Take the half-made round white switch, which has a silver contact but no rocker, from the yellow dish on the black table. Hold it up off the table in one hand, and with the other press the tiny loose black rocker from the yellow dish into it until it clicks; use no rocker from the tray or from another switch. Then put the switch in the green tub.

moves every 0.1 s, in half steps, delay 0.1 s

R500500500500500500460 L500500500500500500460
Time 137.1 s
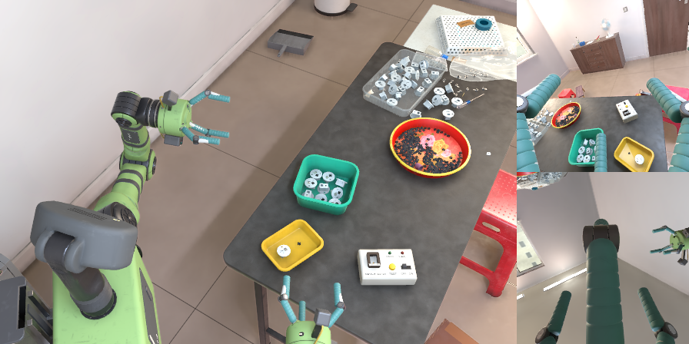C551 R519737369506507600406533503102e489793287 L477704451598507480481485403102e409767479

R498502501502498499460 L502506499501500502460
R496504501506498500460 L506516498502500506460
R493510503515494501460 L512540498504500516471
R487516505525490499477 L519564495505500524500
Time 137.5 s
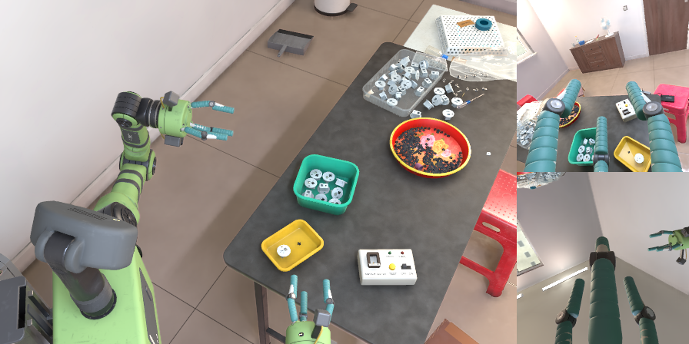C551 R518738370505506600406533503058e488793287 L477705451598508480481486403056e409767479

R481522507534484500500 L528588494506500534500
R476526509542482499500 L535608491507500542500
R474530510547480500500 L539622490509500548500
R474530510549480499500 L539628490510500550500
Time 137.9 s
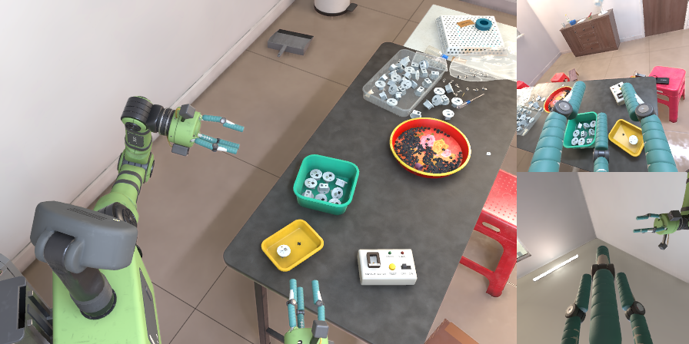C551 R515741371496485599405533501038e477804293 L482721450594529481484486402049e407768479

R474532510549478499500 L539630490510500550500
R474530510549478499500 L537628490510500550500
R471532509551478498500 L537628490510500550500
R471532509550478496500 L537628490510500550500
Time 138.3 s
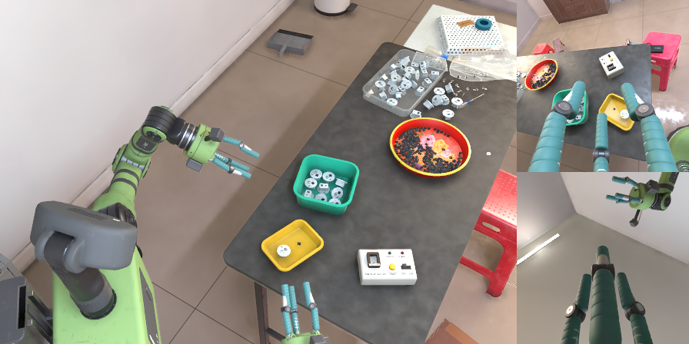C551 R511746372485460590406533499038e465810304 L489740448583554483488488402049e404765480

R474530505546480498500 L533616490510500545500
R479524506537484497500 L527598492508500538500
R482520504530486500500 L523578493507500531500
R484516504525488499500 L518568497505498526500e504438511
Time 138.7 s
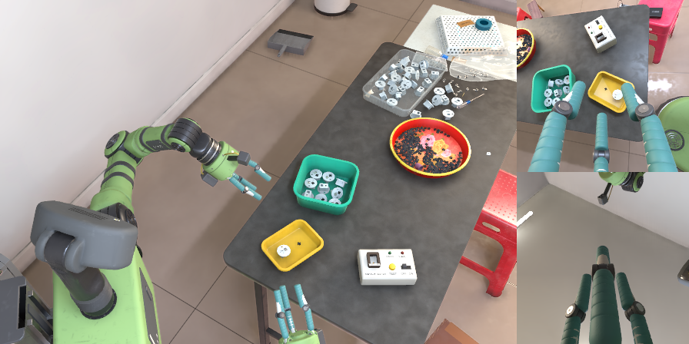C551 R508750373477442578406534498038e460812311 L493756447570570486490490401049e402757482

R484518504527488498500 L521574499505498530500e551498504
R482522504532486499500 L526592495507498536500e593558493
R485522506530486500500 L534610489508500544500
R489518504525488499500 L540622487511502547500
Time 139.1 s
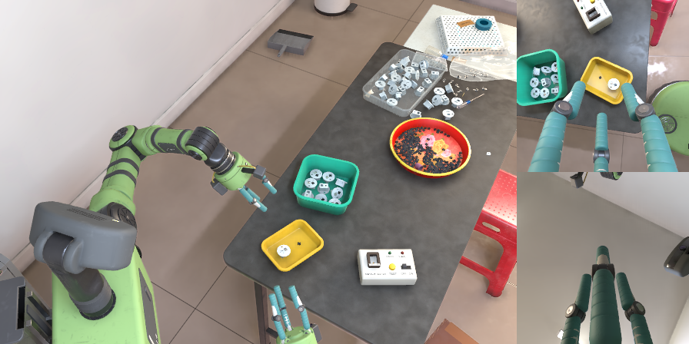C551 R505753374472432567407535497038e457812317 L496768446557581488493491401049e407753483

R492512501 L537626486512502549500
R494504500508496499500 L536624487512502549500
R496502500 L534624487510500550500e599540463
L534624489510500550500e595526462
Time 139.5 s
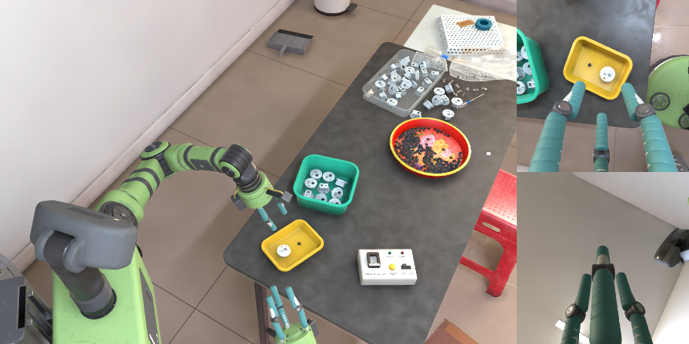C551 R503755374469426559407536496038e455811322 L503789444531595493494495400049e429766477

L533618490511500547500e587510465
L531608491510500543500e580508464
L525588493509500535500e567506467
R500500500 L518566496505500526500e552504472
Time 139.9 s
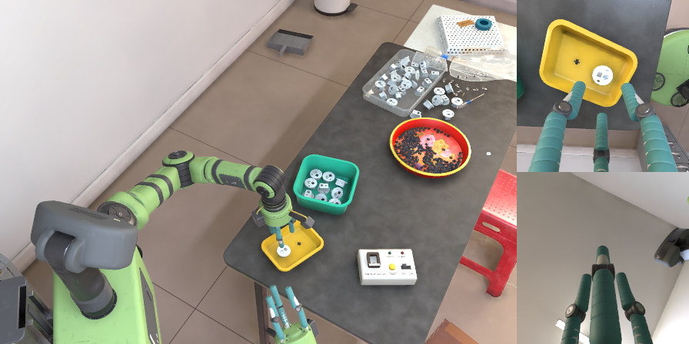C551 R503755374469426559407536496038e455812322 L507805443510600498494498400049e439767473

L512542498504500516500e532502482
L506522498503500507500
L502508499
hold
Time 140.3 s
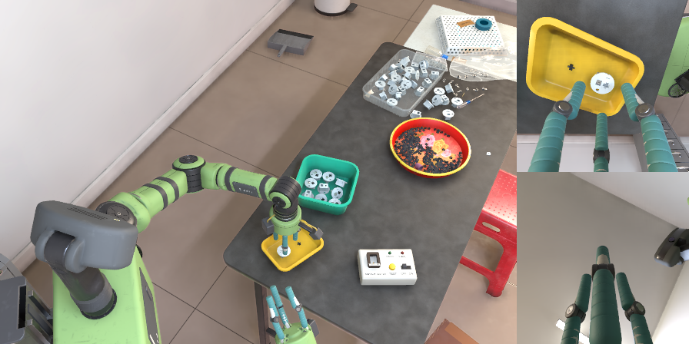C551 R503755374469426559407536496038e455812322 L509812442500600500494500400049e446768469

hold
L498508501
L499516503
L495530504
L496540506
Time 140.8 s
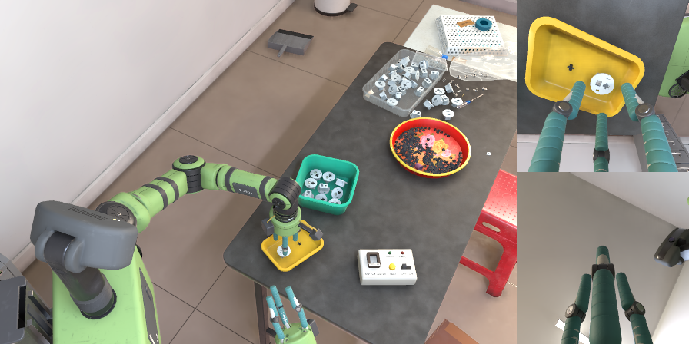C551 R503755374469426559407536496038e455811322 L509813442500600500495500400049e446768469

L494546507
L495544504
L496538501
L498532501
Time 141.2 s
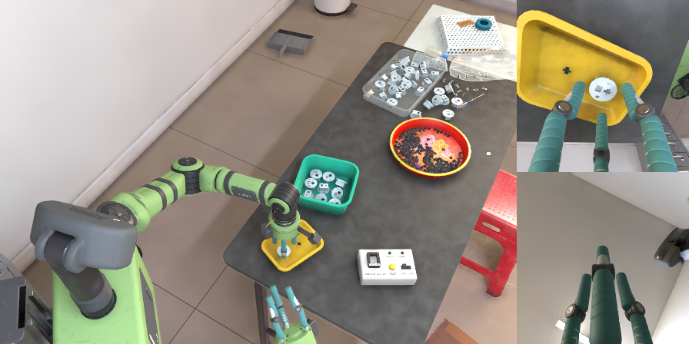C551 R503755374469426559407536496038e455811322 L508819443500600500495500400049e444770469

L500526500
L500518500
L500510500
hold
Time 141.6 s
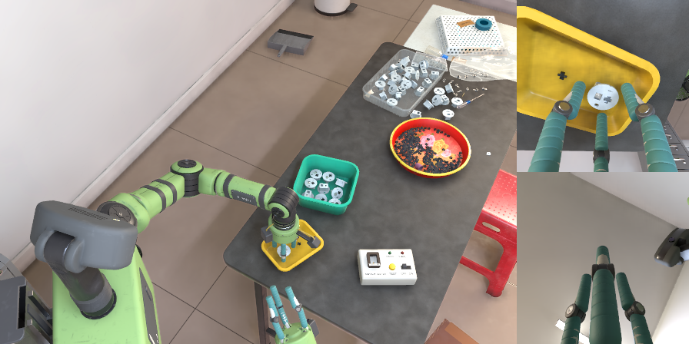C551 R503755374469426559407536496038e455811321 L508824443500600500495500400049e443772469

L500502500
hold
hold
L500500500500500500460
L500500500500500500460
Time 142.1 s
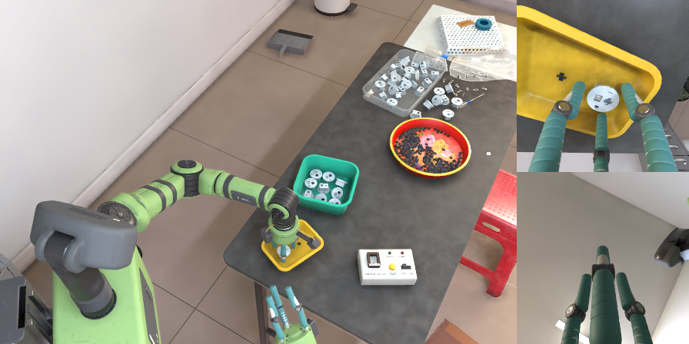C551 R503755374469426559407536496038e455811321 L508824443500600500495500400049e443772469

L500500500500500500460
L500500500500500500490
L500500500500500500490
L500500500500500500490
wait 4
R500500500501502497500 L500494500
R500500500503506497500 L500484500
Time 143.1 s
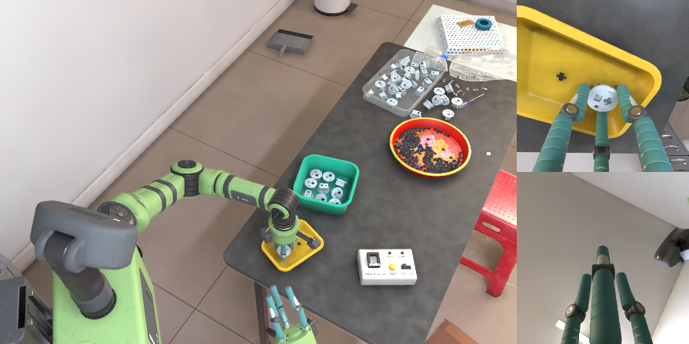C551 R503755374469426559407536496038e455811322 L508824443500600500495500400037e443772469

R500500500505510492500 L499468498
R500500500508516488500 L498452494497500499500
R497500499511522483500 L496432484493500498500
R497500499512526481500e497502497 L493414470490500495500
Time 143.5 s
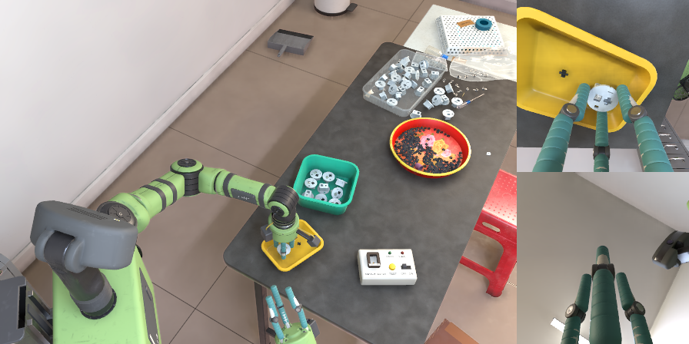C551 R503755374469426559408539500038e455811322 L508821443500600500495500400037e443771469

R497500499511528479500 L488400456485500493500
R499500498510526481500 L485392442479500489500e497458520
R499500498507520485500 L483388432476500488500e497456520
R500500500505514490500 L481386426474500486500
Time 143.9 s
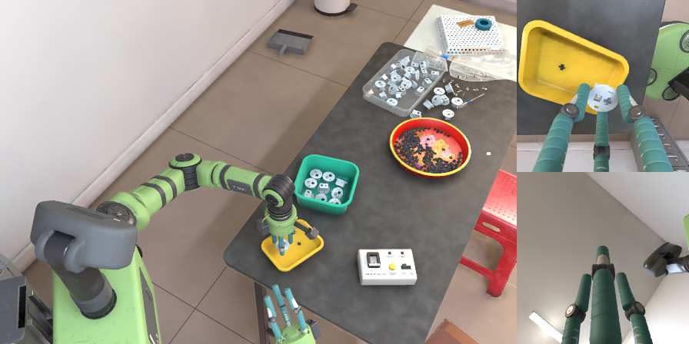C551 R503755374469425559414549517038e454812323 L506805436505600492494492400037e443765472

L481386420472500487500
L481386415472500487500
L484388412472500487500
L485388409471500485500
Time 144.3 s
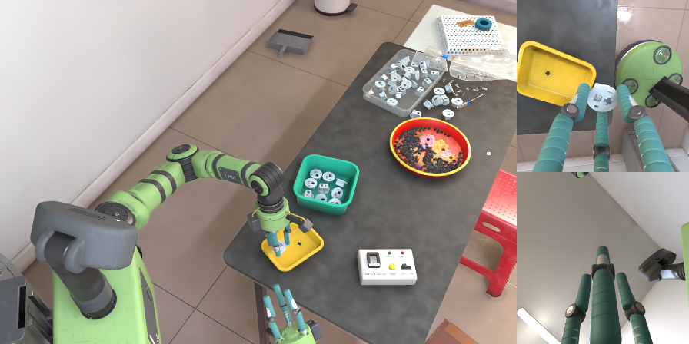C551 R503755374469425559417551522038e454812323 L504789426511597480494480402037e444761473

L487390407469502486500
L485390403469502486500
L487394402469502486500
L488396400471500485500
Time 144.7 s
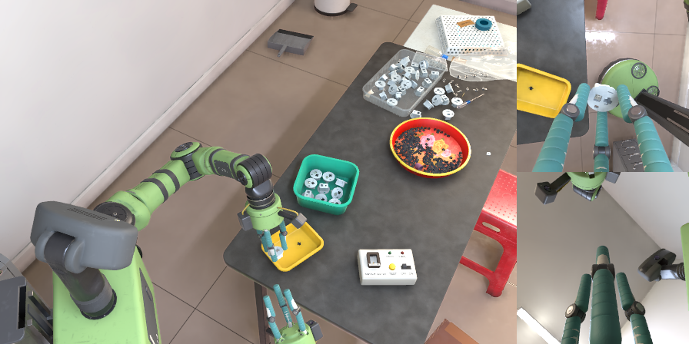C551 R503755374469425559417551522038e454812323 L501770410519591463491464407037e450757471

L489400397470500483500
R500498500 L489402397471500485500
R497496503 L491412403471500485500
R496492506 L493422413476500488500
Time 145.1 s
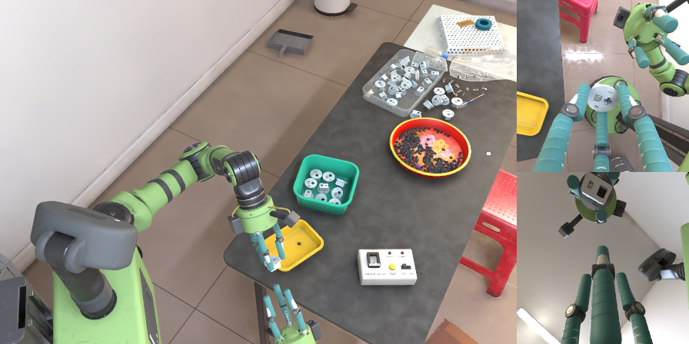C551 R503755374469425559417551522038e454812323 L500756396526584452488453413037e455754468

R492484512e502500495 L496440433481500490500
R490478519e504500488 L497458452486500492500
R489472521e505500490 L498476473
R489472523e504500499 L499488485495500498500
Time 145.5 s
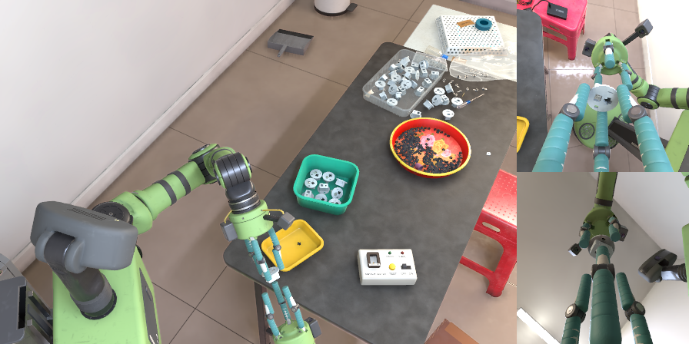C551 R502753375469425559417551522038e454812323 L499746384531576443485444418037e462751463

R490476519e502498506
R493482515e500498506
R495488508e500498504
hold
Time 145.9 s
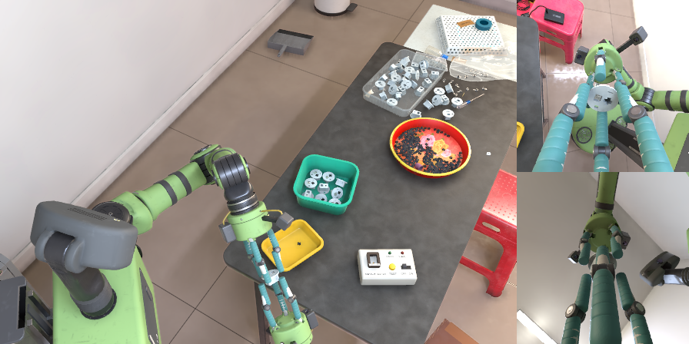C551 R501749379469425559417551522038e455811323 L499744382531574441484443420037e462750463

hold
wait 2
R500500500502500499462
hold
hold
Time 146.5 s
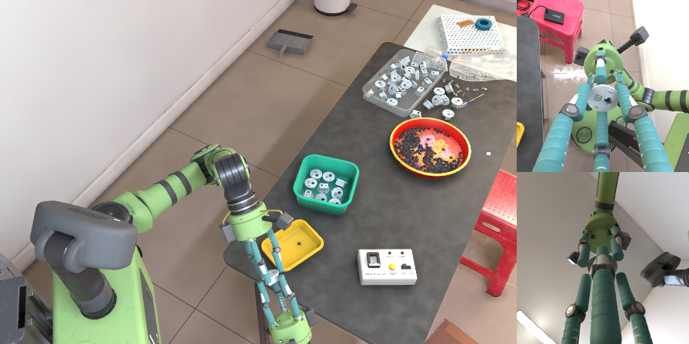C551 R500748379469425559417551522038e455811323 L499744382531574441484443420037e462751463

R500500500500500500500
hold
hold
hold
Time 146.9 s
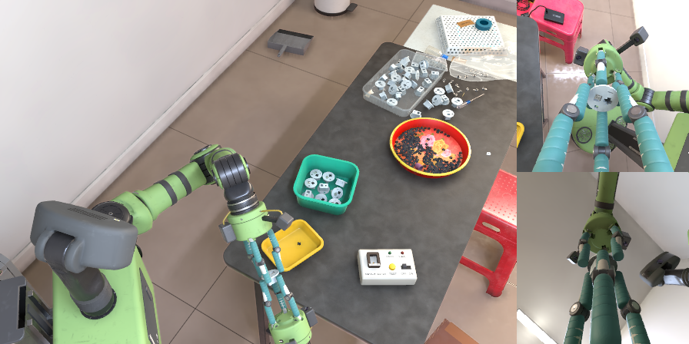C551 R500748379469425559417551522022e455811323 L499744383532574441484443419037e462751463

hold
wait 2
L500500500500500500511
hold
hold
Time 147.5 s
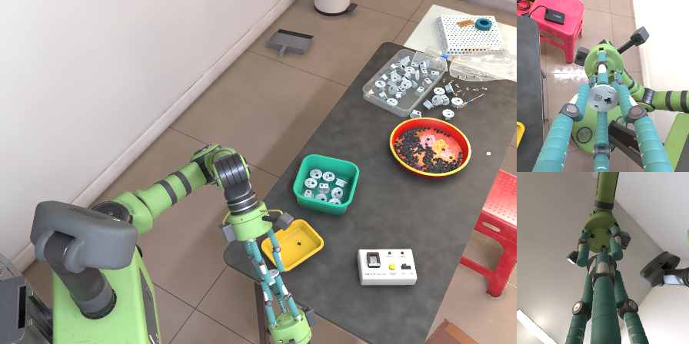C551 R500748379469425559417551522021e455811323 L499744382532574441484443419042e462751463

hold
R500500500
L499498503
L496494506
L493486511
L490480525
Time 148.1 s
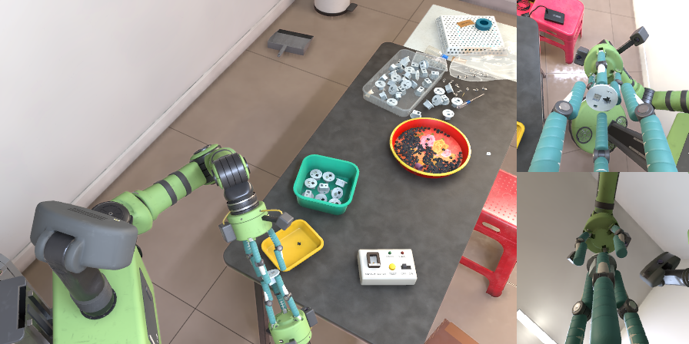C551 R500749379469425559417551522021e455811323 L499744383532574441484443419048e462750463

L491478540503502501500
L495492560508504504500
L502514580515506505500
L511542598520508508500
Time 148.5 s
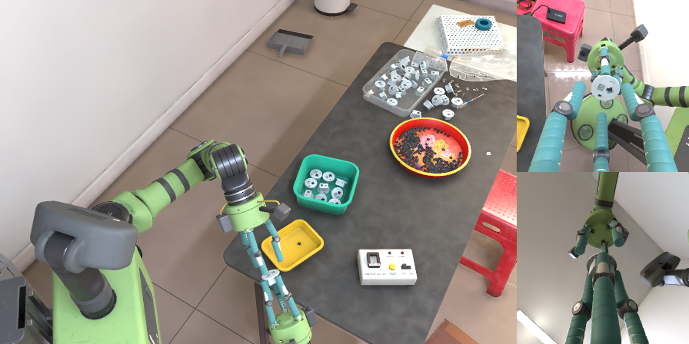C551 R500748379469425559417551522021e455811323 L497741388531575442484444419048e460749465

L520568610525510510500e452512533
L526584616528512511500e444508538
L528596615532512511500e450506532
L529602613532512511500e450494532
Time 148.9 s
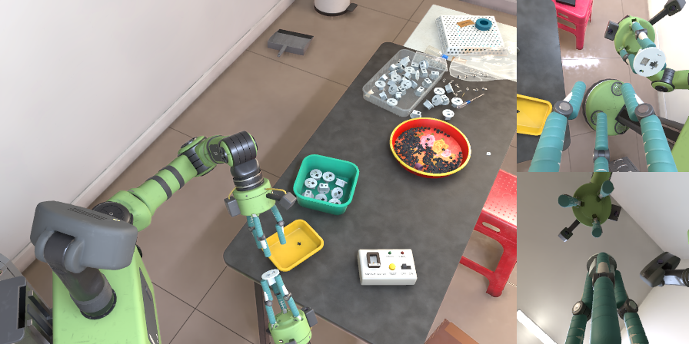C551 R500749379469425559417551522021e455811323 L500749403525583449482453414048e453750470

L532606610532512511500
L533610605531510510500
L535612600529510510500
L533614594529510510500
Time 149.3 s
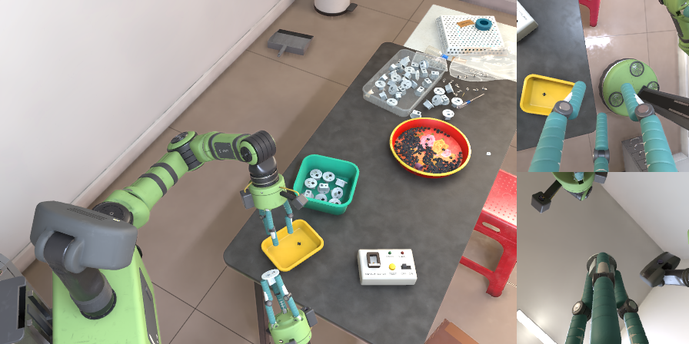C551 R500748379469425559417551522021e455811323 L505765420516591462479466408048e446751474

L535616589529512510500
L535620583531512510500
L538622578531512510500
L538626573529510510500
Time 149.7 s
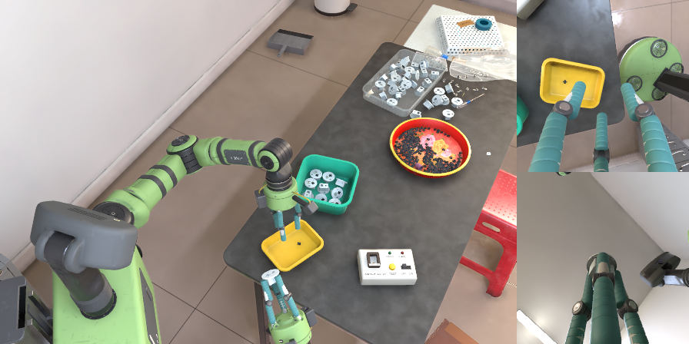C551 R500748379469425559417551522021e455811323 L511785436508597478474481405048e446755474

L539626569529510508500
L536624561526510507500
L533618554524510506500
L526604541519508506500
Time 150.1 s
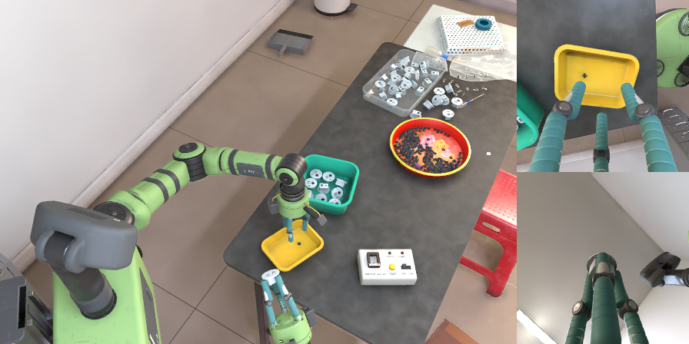C551 R500748379469425559417551522021e455811323 L516802446503600490470492405048e449759471

L519586529514504503500
L512564515509502501500
L507542506
L503524501
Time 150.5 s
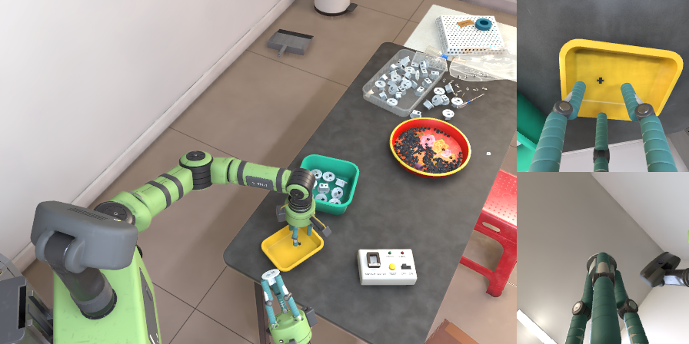C551 R500749379469425559417551522021e455811323 L519817451499600499467499406048e451763468

hold
hold
hold
hold
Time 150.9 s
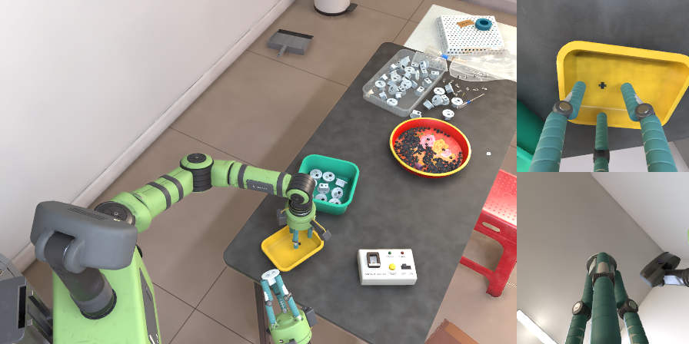C551 R500748379469425559417551522021e455811323 L519820451500600500467500406048e451764467

L500508500500500500470
L502516499
L502528499
L502534499500502500500
L501534502
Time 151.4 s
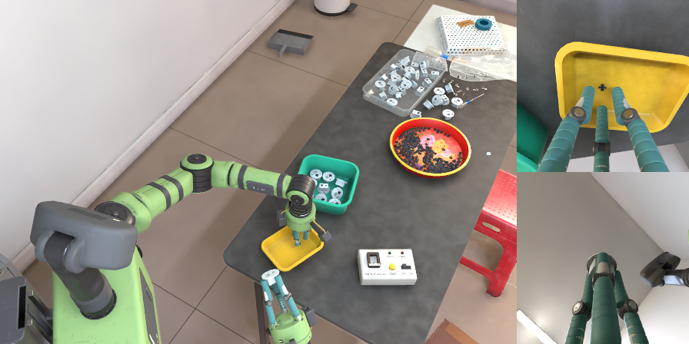C551 R500748379469425559417551522021e455811323 L520822451500600500467500406018e451765467

L498528501
L500520500
L500512500
hold
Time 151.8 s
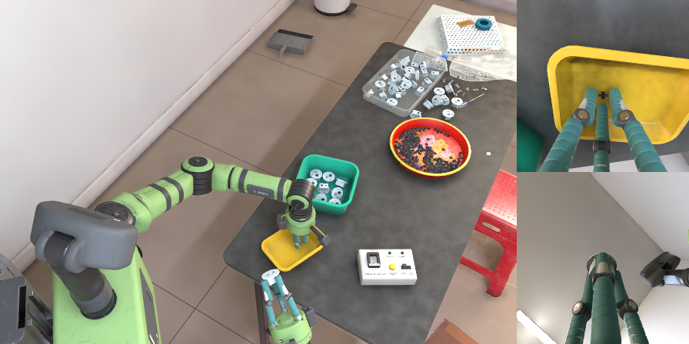C551 R500748379469425559417551522021e455811323 L520827451500600500466500406018e451767466

L500504500
hold
hold
hold
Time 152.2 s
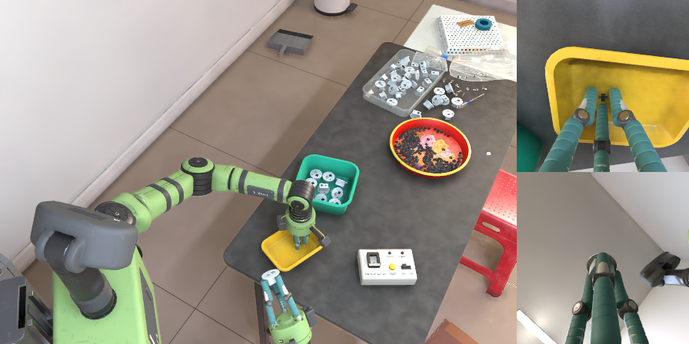C551 R500748379469425559417551522021e455811323 L520827451500600500466500406018e451767466

L500500500500500500482
hold
hold
hold
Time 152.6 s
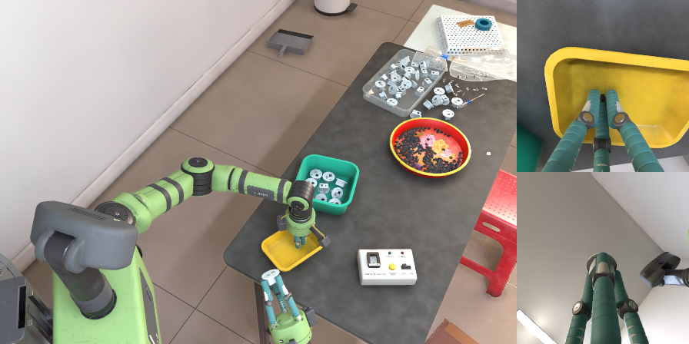C551 R500748379469425559417551522021e455811323 L520828451500600500466500406009e451767466

hold
hold
L500492500
L500484500
L499466498500502500500
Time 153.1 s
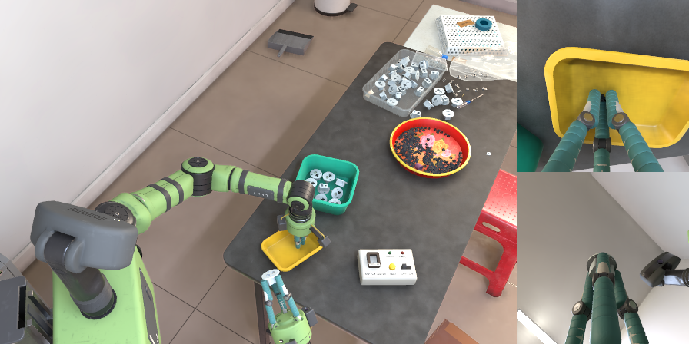C551 R500748379469425559417551522021e455811323 L520827451500600500466500406009e451767466

L498450494499504498500
L493432488498512494500
L488420479498520490500
L481412467497530486500
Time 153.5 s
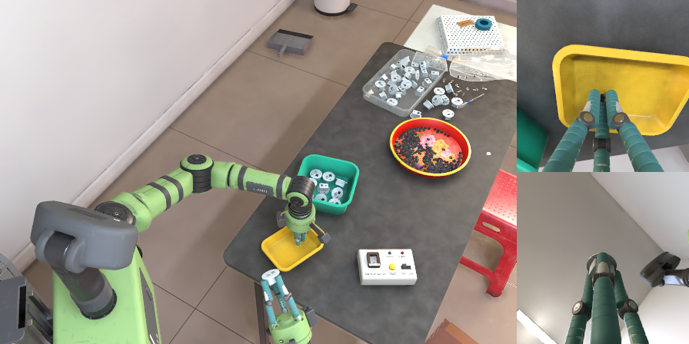C551 R500749379469425559417551522021e455811323 L519820450502600500463500407009e450764469

L476406458496538482500
L473406450495542481500
L470406449494546479500
L471406447494546479500
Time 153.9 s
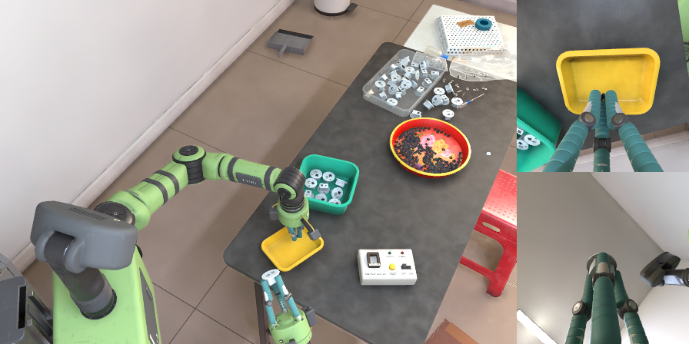C551 R500749379469425559417551522021e455811323 L516807445509600497449502414008e446760472

L471408445492546479500
L472410442492546479500
L474410441493546477500
L474412441493548477500
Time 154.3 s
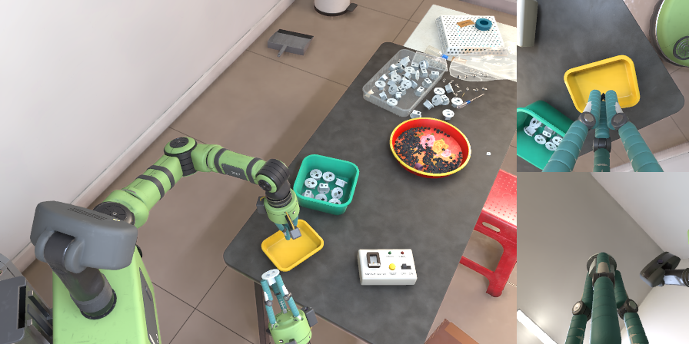C551 R500748379469425559417551522021e455811323 L512793437519598490430507429008e442756475

L473412440493548477500
L473414440494548479500
L472414438494546479500
L474416437494546479500
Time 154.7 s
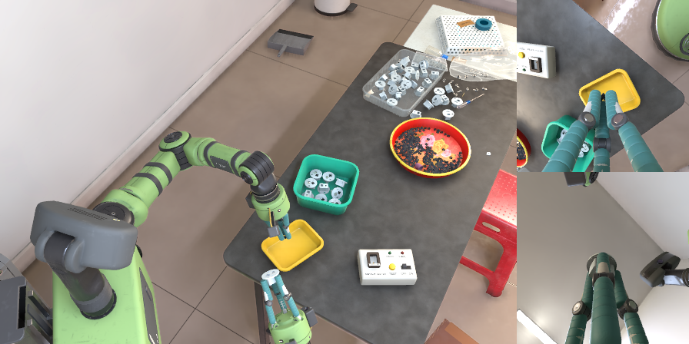C551 R500748379469425559417551522021e455811323 L507777426529594480414516451008e440752477

L474416437493546477500
L475418434493548477500
L475420434493548477500
L475420433494548479500
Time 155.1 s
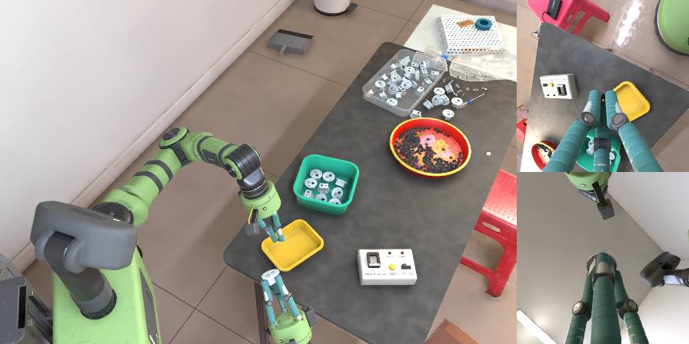C551 R500748379469425559417551522021e455811323 L503764417534589470407526473008e442749477

L477422432494548479500
L476422430494546479500
L476424430492546478500
L476426430492546478500
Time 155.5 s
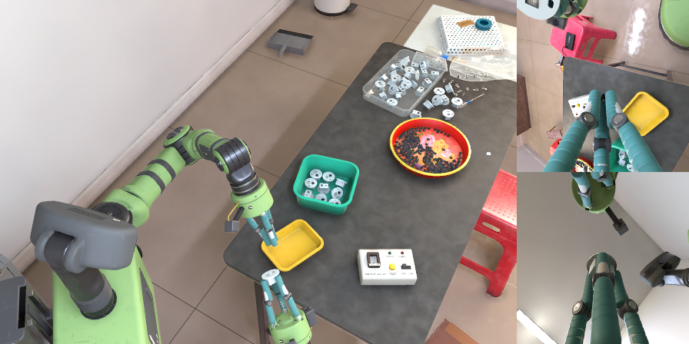C551 R500748379469425559417551522021e455811323 L500752406535584458407536496008e447746475

L476426430492546478500
L479432431494546479500
L481440432495542481500
L488458440496534484500
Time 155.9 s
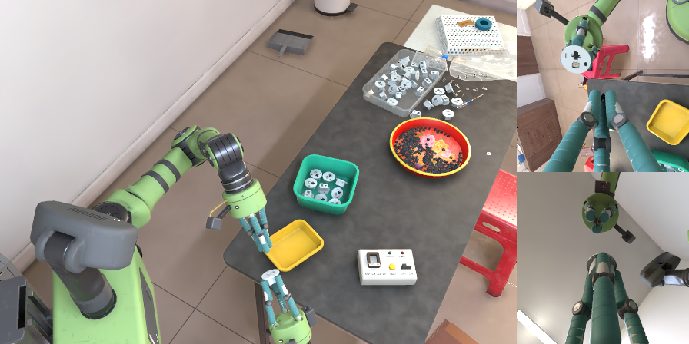C551 R500748379469425559417551522021e455811323 L496741396533578447413547516008e453743471

L494476449495524487500
L501496461497514493500
L504508471498508494500
L506514481
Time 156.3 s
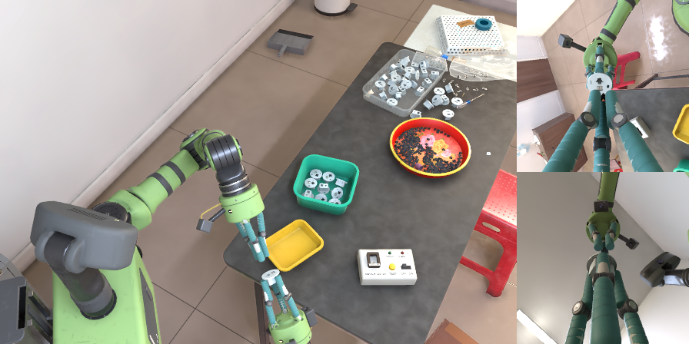C551 R500748379469425559417551522021e455811323 L495737388530575441420553526008e458743468

L506514487
hold
hold
hold
